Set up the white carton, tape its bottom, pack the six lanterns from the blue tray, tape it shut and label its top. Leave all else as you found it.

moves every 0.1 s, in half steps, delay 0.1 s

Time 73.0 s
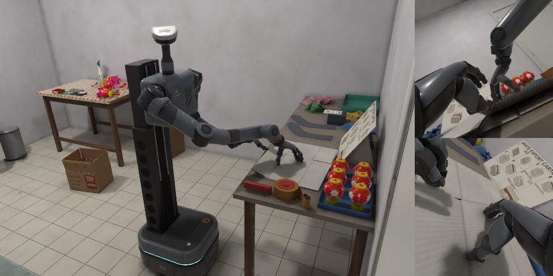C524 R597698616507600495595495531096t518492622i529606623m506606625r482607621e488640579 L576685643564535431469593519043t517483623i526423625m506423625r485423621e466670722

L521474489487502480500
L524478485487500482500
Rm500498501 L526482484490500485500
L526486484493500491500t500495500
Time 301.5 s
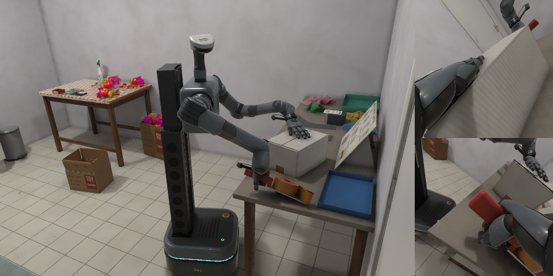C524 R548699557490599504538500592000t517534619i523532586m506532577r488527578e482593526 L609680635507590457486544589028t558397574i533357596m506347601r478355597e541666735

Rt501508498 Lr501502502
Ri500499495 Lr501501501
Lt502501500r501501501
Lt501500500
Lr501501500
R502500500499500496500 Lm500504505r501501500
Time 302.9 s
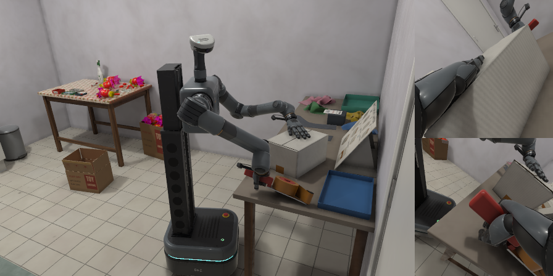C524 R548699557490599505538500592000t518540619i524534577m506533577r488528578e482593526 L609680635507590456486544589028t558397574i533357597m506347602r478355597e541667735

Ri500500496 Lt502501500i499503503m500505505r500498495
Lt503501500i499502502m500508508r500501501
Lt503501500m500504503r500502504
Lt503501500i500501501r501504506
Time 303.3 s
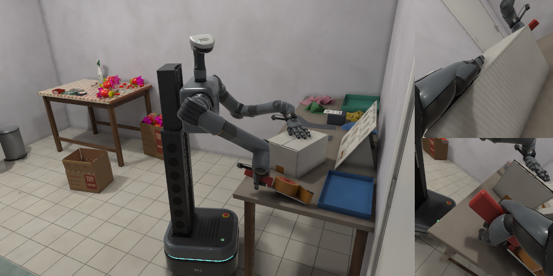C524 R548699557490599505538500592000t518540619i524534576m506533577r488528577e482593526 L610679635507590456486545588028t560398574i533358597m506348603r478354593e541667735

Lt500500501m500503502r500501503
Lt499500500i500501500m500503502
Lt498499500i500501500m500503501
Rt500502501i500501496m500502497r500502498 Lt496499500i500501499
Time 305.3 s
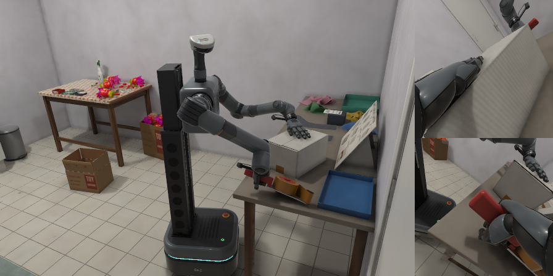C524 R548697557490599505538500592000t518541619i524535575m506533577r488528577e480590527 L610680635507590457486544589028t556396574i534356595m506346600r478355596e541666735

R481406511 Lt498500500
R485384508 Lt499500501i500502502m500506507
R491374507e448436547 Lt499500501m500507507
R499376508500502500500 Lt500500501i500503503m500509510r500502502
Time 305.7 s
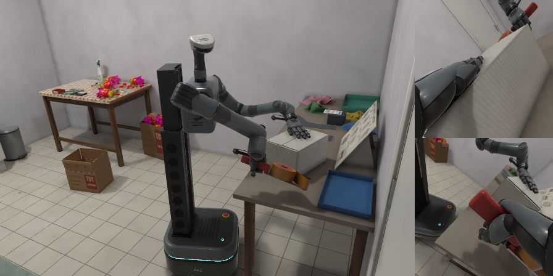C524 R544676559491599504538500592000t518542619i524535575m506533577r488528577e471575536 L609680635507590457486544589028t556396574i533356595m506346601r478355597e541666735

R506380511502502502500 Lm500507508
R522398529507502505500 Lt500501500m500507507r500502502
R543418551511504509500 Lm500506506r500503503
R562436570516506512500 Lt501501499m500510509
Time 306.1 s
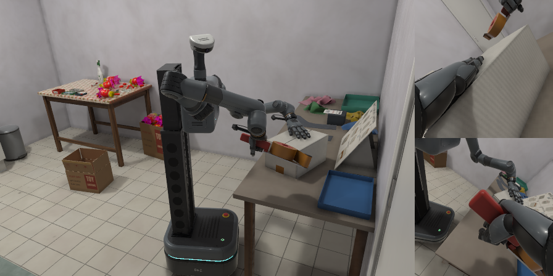C524 R546653564487599507540499592000t518542619i524535575m506533577r488528577e467572539 L609680635507590456486544589027t555396575i533357596m506347602r478356597e541666735

R574450583516508514500 Li500502502m500505504
R581454588518510516500 L501522504t504501499i500502502m500505504
R582450586523510517500 Lt506502500m500504503
R582444582525512519500 Li500502502m500504503r500501501
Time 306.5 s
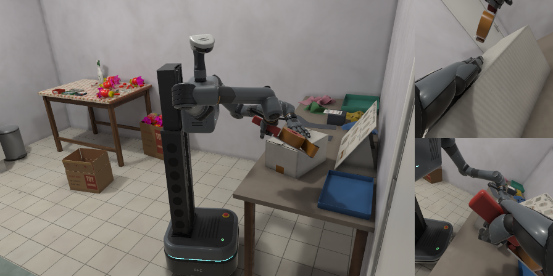C524 R560641582475595521546493588000t518541619i524535575m506533577r488528577e483588528 L610679635507590456486544588027t556397573i533358597m506348603r478357598e541666735

R581440578525514519500e596580479 Lt500499500m500504502
R581436574527514521500e602566496 L501522504t502500500
R582434570530516524500e600554509 Lt499500500i500502503m500504501
R582430566530516526500e591538518 Lt495499501m500505503
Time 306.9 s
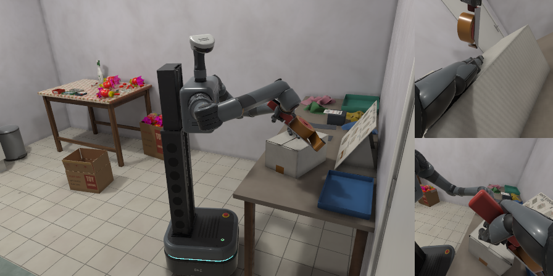C524 R576628599462583541556485582000t518542619i524535575m506533577r488528576e505604526 L610680635507590457486544589027t557396573i533358596m506347601r478356597e541666735

R583428563532518526500 Lt496499501i500502503m500501500
R581424560532518528500e583542531 Lt498500500m500503504
R580422556534518530500e580560538 Lt497499500m500499500
R580422552537520531500e577560546 Li500502502m500504505
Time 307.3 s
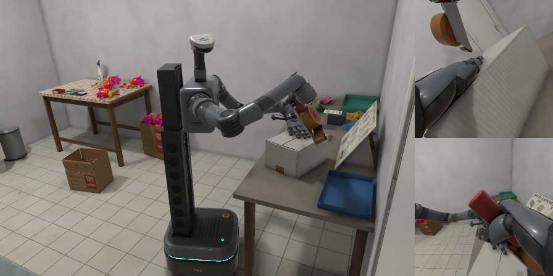C524 R592611614451560564569482570000t518542619i524535575m506533577r488527576e524613533 L609680635507590457486543589027t555396574i533357596m506347600r478355596e541666735

R579422550537520531500e567542547 Lt499500500
R575422546534520530500e559524546 Lt498500500m500505506
R569426545532518530500e548520544 Li500503503m500502503r500503504
R555442535525514523500e535510534 L500518502t500500501i500503504
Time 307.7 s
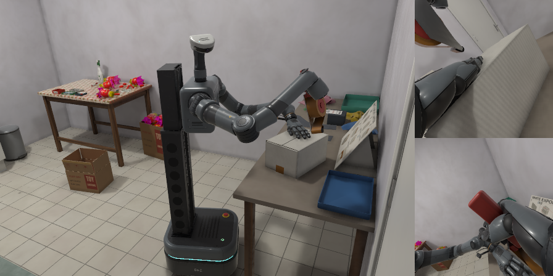C524 R608593625450528582581484556000t518543619i524536576m506533576r488527575e537620543 L610680635507590457486544589027t554396574i533357595m506347600r478355596e541666735

R539460523518512516500e521498519 Lm500505506
R522478511509508507500 Lm500503505
Lt499500500m500504505
Li499503504m500505506
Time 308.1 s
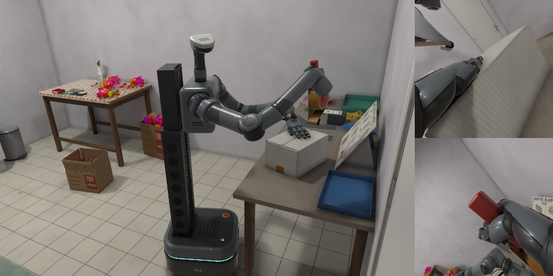C524 R615585629452512587586487549000t518543619i524536576m506533576r488527575e540620546 L609680635507590457486544589028t554396574i533357596m506346601r478355597e541666735

Rr500499495 Lt499500500
R504500499 Li499504504
R509502509500500500500 Li499506506
R519506524502500500500r500500495 Li499505505
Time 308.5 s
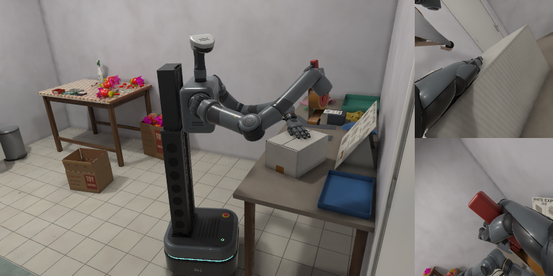C524 R615585630453512587586487548000t518543619i524536576m506533576r488527574e540620546 L610680635507590457486544589027t554396574i533357597m506347602r478356597e541666735

R536514545504500501500 Li500502502m500505505
R550518568508500501500
R560522583510502501500
R565524590510502503500e549504580
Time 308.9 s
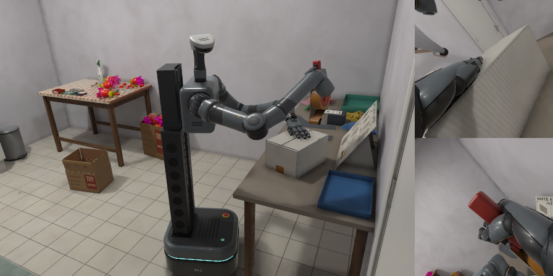C524 R623588641452507588587485548000t518543619i524536576m506533576r488527574e549623558 L610680635507590456486544589027t554396574i533357596m506347602r478356597e541666735

R561532589508502503500e543500581
R554542583506502503500e535506582 Lt499499500r500502502
R542562569e524514569
R528580555500502502500e515520552
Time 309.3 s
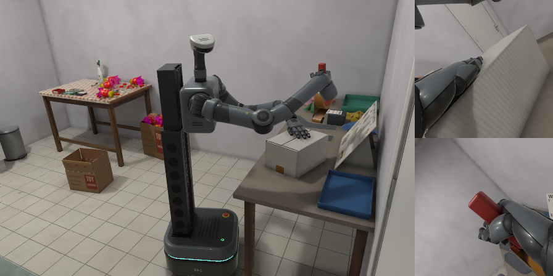C524 R635596659453500588587485547000t518543619i524536576m506533576r488527574e556624575 L610680635507590457486544589027t554396574i533357596m506347601r478356597e541666735

R515592532498502502500e502532530
R504594514496500503500e492538513 Lt500500499
R494580497495500505500e485536490
R484554484495500505500e484526472 Lt501501500
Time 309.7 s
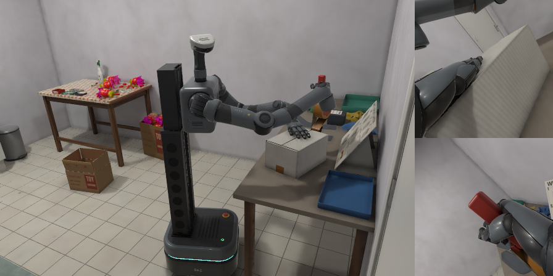C524 R637615666453499588587488547000t518543619i524536576m506533576r488527574e556632578 L610680635507590457486544589026t554395573i533357596m506347601r478355597e541666735

R477530477493500505500 Li499503503r501503503
R474512473491500505500 Lt500501501
R479504479493500505500
R486502486495500505500
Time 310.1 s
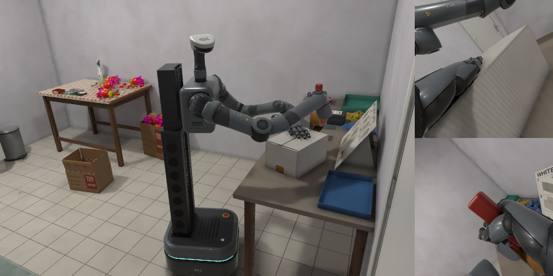C524 R632621661453501588588493547000t518543619i524536576m506533576r488528575e552635570 L610680635507590457486544589027t553396574i533357596m506347601r478356597e541666735

R493502491 Li499503503
Lr501503503
hold
Lt501500500i499504504r501503504
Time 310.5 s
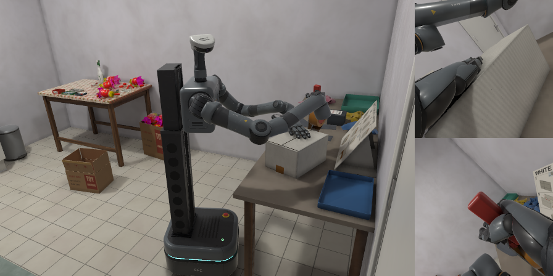C524 R630621660452501588588493548000t518543619i524536576m506534577r488528576e551635569 L610680635507590457486544589027t553396574i533358596m506347601r478356597e541666735

R502500498495502505500
R502500498491502507500 Li499504505
R501500496489502512500 Lt499500500
hold
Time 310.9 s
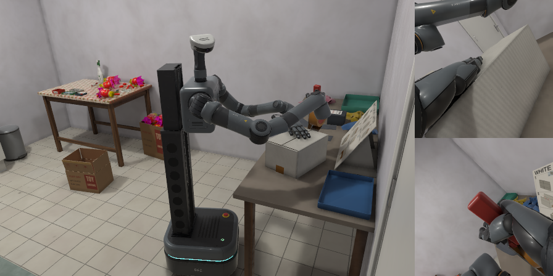C524 R630621660453502588588496547000t518544619i524536576m506534577r488528576e551634568 L610680635507590457486544589026t553396574i533358597m506347601r478356597e541666735

R501500496493502507500 Li499503504
hold
L500520502t501500500
R501498496 Li499503503r501503503
R499488492494502503500 Li500502502
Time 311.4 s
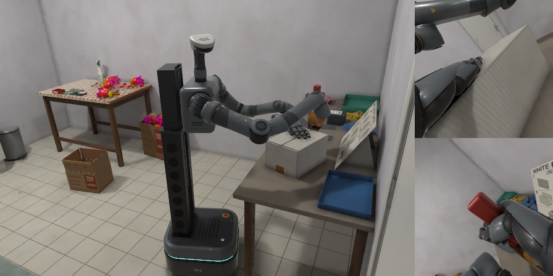C524 R630621660453502588588497547000t518544619i524536576m506534577r488528576e551634568 L610680635507590456486544589027t553396574i533357597m506347601r478356597e541666735

R494478489494502499500 Lt499500500
R488466486494502497500 Li499503503
R485458482495502495500
R485460480497502492500 Lt501500500
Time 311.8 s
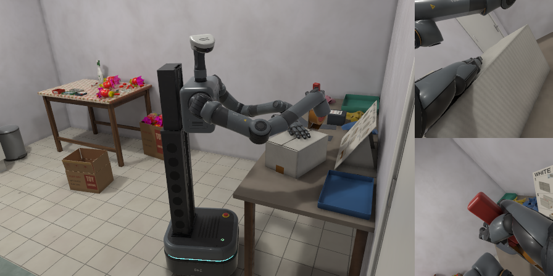C524 R628616658453504588588494547000t518544619i524536576m506534577r488528576e550633564 L610680635507590456486544589026t553395573i533357596m506347601r478356597e541666735

R483468482499502492500
R484476484499502494500e488490473
R486482484501502496500e489494477 Lt500500501
R488486484502502498500e489496479
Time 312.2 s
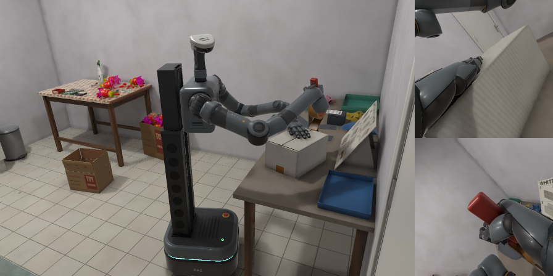C524 R624610655454505588587485547000t518544619i524536576m506534577r488527575e548634561 L610680635507590456486544589026t553395573i533357596m506347601r478356597e541666735

R488492487500502498500 Lr501502503
R488496489500502498500
R490496489500502498500 Lt499500500m500504505
R490494487500502500500 Lr501502502
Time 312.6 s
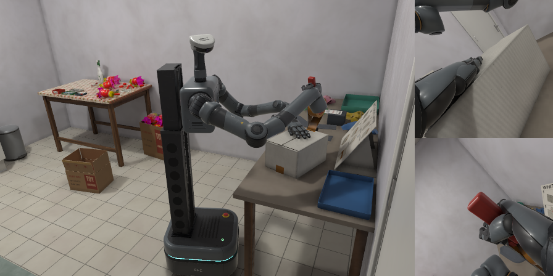C524 R621608653454504589587480546000t518544619i524536576m506534577r488527575e546635559 L610680635507590456486544589026t553395574i533358596m506347601r478356597e541666735

R490494485502502500500
R488500484502500498500 Lt498500500
R483506482502500498500 Lt498499500m500504504
R481508480504502497500
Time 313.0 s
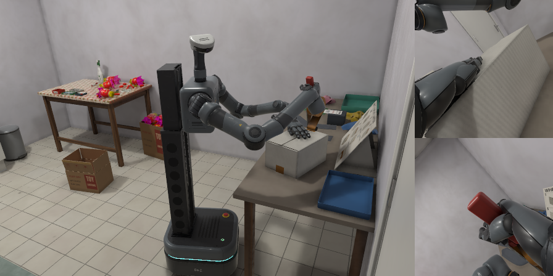C524 R618607651454503589585475545000t518544619i524536576m506534577r488527575e543638557 L609680635507590457486544589026t552395574i533358596m506347602r478356597e541666735

R479510479504502497500
R479510477504500497500 Lt499500500m500504505r501503503
R479510477504500497500 Lt500501500
R481508478504500499500 Lt501501500
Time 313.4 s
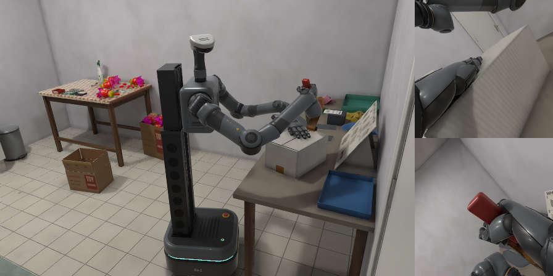C524 R613608647454502589584468544000t518544619i524536576m506534577r488527575e538643554 L610680635507590457486544589026t552395574i533357596m506347601r478356597e541666735

R483506482502500502500 Lt502501500m500503504
R492504489 Lt501500500i499503504
R499506494
Lm500505505
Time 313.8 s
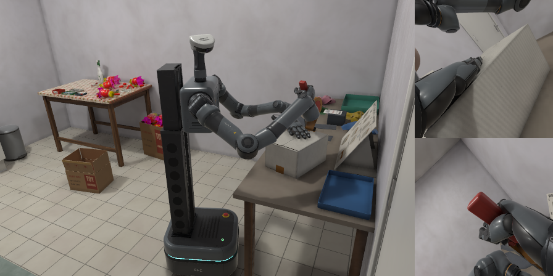C524 R610608644454500589583464543000t518544619i524536576m506534577r488527574e536645552 L610680635507590457486544589027t552395574i533357596m506346601r478356596e541666735

R506508499 Lr501503504
Lm500504504
L501504504m500504505
L497490508508502503500m500505505
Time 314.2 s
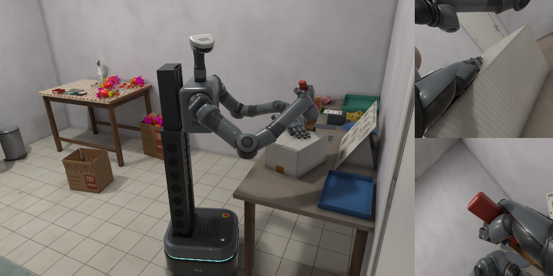C524 R609608644454500589583465543000t518544619i524536576m506534577r488527575e536645552 L609680635507590457486544589027t553395574i533357596m506346601r478355597e541666735

L485480526506506503500t502500500
R502508502499500504500 L468476549504508501500t504501500
R493508495 L456484565502510500500t504501500i500499498m500500499r500499498
R483508482500500502500 L451500567500512500500t503501500i500498497m500497497r500498497
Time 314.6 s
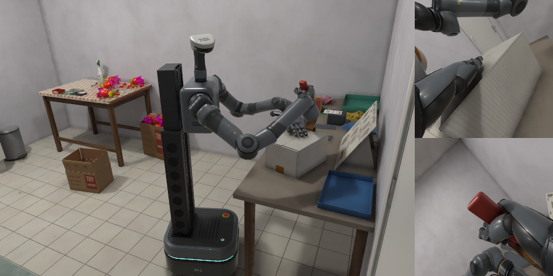C524 R609608644454500589583465543000t518544619i524536576m506534577r488527575e535645552 L605676642505591459489541590023t556396574i533360600m506351606r478358600e537664742

R469508464504500499500e461526481 L459520552500512502500i500497497m500496496
R455510450506500499500e447544483 L472536530502510502500
R448510443504500497500e439542480 L484538514502508502500
R446510443504500497500e438532478 L489532508r500501501
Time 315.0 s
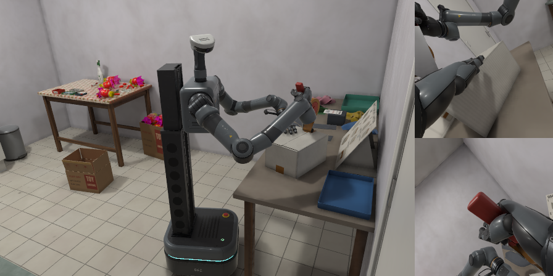C524 R602609636454499589582460541000t518544619i524536576m506534577r488527575e526652549 L597680652502591458496542591029t558397574i534356595m506346599r478355595e530665748

R446510447506500497500e438536486 L493528505502504502500r500501502
R445512449506498497500e439540494 Li499504505m500503504r500501502
R445512449504498497500e439536494 Li499506506r500503504
R445512449504498497500e440538504 L495516505i499507508m500505506r501504506
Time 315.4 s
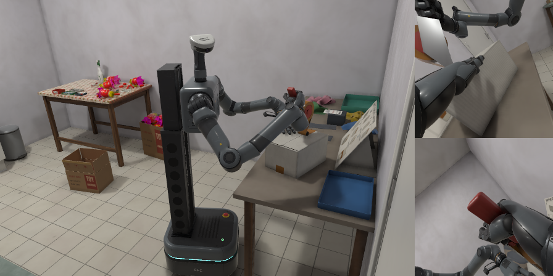C524 R589610624455497589580454539000t518544619i524536576m506534577r488527575e512660547 L597682652501590456496544590033t558397574i534352590m506342595r478351591e529666748

R445510449504498497500e440534506 Li499506507m500506507r501505507
R445510449504498499500 Lm500507508r501507509
R445510451504498499500e443528508 Li499506507m500507509r501509510
R445510449504498499500e444532518 Li499506508m500507509r501509511
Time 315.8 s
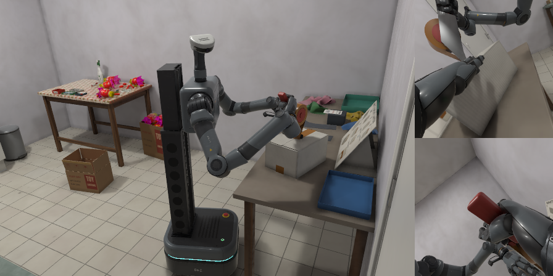C524 R577612613455496589578449537000t518544619i524536576m506534577r488527575e500667549 L596682652501590456496544590032t558397574i534353591m506343596r478351592e528666748

R447510449502498500500e446526517 Li499507508m500507509r501509511
R447510449502498498500e451526523 Li499507508m500509511r501509510
R456508458502498500500e461522522 Li499507509m500510512r501508509
R467506468500498502500 Li499508509m500511512r501508509
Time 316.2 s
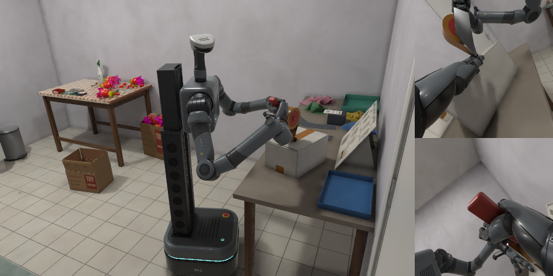C524 R565613602454494589575445535000t518544619i524536576m506534577r488527575e490673554 L596681652502590456496545589030t558397574i534355593m506344598r478353594e528666748

R483506482 Li499508509m500511512r501510510
Li499510511m500512512r501510510
Lr501510510
Li499510511r501510510
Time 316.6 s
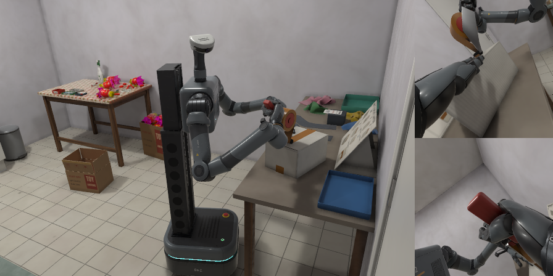C524 R561614599454494589575444535000t518544619i524536576m506534577r488527575e488674554 L596681652502589455496545589029t558397574i534356594m506346600r478355595e528666748

Lm500511511r501510510
R497502494 Lm500511511r501510510
R490502489 Lm500511511r501510510
R483502482e481506507 Lr501510511
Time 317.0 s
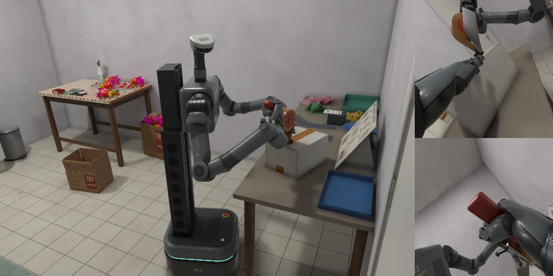C524 R560613598453494588575444536000t518544619i524536576m506534577r488527575e487674554 L596680652502589455497546589028t558397574i533357596m506347601r478356596e528666748

R477502477499500504500e483514521 L497526506512502502500i499510510
R476500475500498502500e487512520 L499526504m500511511r501510510
R479496479504494499500e491508511
R483494482506492497500e500508512 Lm500511511r501509509
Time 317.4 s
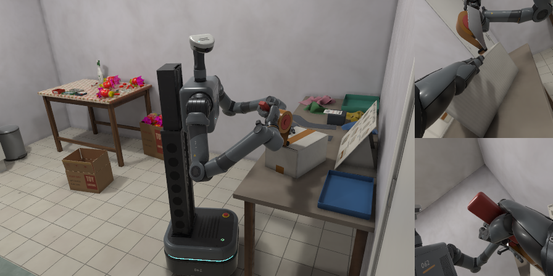C524 R554613593452493587573442536000t518544619i524536576m506534577r488526574e485676558 L596680652502589454497546589028t558397574i533357596m506347601r478356598e528666748

R484494484507492495500e505514520 Lr501509509
R484498484507496493500e506518529
R482504484505498493500e500516528
R481506482505498493500
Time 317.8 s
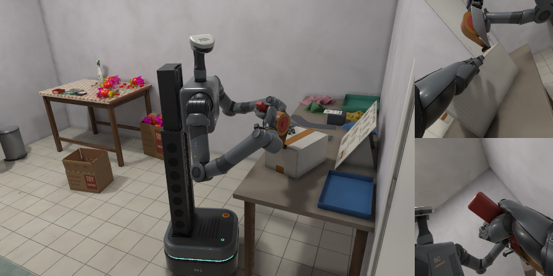C524 R550613589449490586570438535000t519546618i524537576m506534576r488525572e485679564 L596680652502589454497546589028t558397574i533357596m506347602r478356597e528666748

R481508482505498493500
R481512480507500491500r500502498
R479516477509500491500
R476524473511500488500 Lr501509508
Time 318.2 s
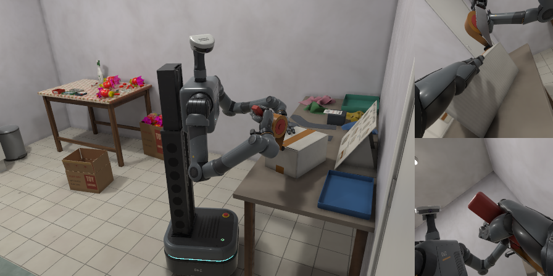C524 R545615585449488585567433531000t519546618i524537577m506534576r488525572e482681567 L596680652502589454497546589028t558397574i533357596m506347602r478356598e528666748

R474532469513500488500
R476538473514502488500 Li499510509
R483542478516502488500 Lm500510510r501509509
R496538488516500488500
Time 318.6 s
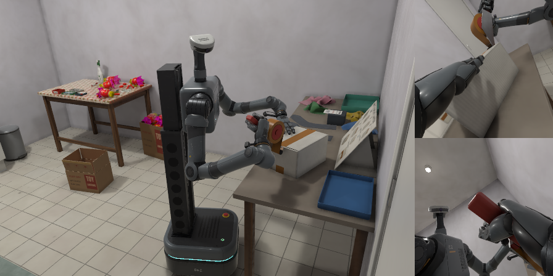C524 R539623578449482584563426522000t519545618i524537577m506534576r488525573e477683573 L596680652502589454497546589027t558397574i533358596m506347602r478357597e528666748

R510530499518496485500e511506519 Li499510510
R521512509518492481500e528504510 L497528506
R526496515517488479500e544506514
R520488513517486477500e551506519
